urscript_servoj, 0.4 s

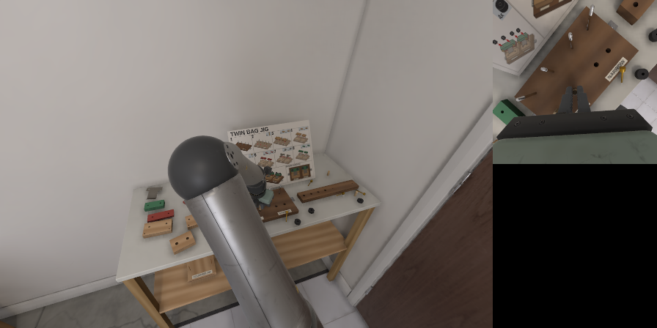R joints -34 35 -51 118 35 26 8, 530 -105 53, 23 -24 -94, -71 -70 0, 9. Torso joints 449. Base. Camera 16 123 676, 77 -25 -59, -31 -95 0
servoj([-0.6006, 0.6167, -0.8915, 2.0598, 0.6152, 0.4518, 0.1411])
rq_move(235)
set_torso([0.449])
set_base([0.000, 0.000, 0.0000])

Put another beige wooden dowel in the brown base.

servoj([-0.5819, 0.6244, -0.8623, 2.0700, 0.6342, 0.4175, 0.1289])
rq_move(255)
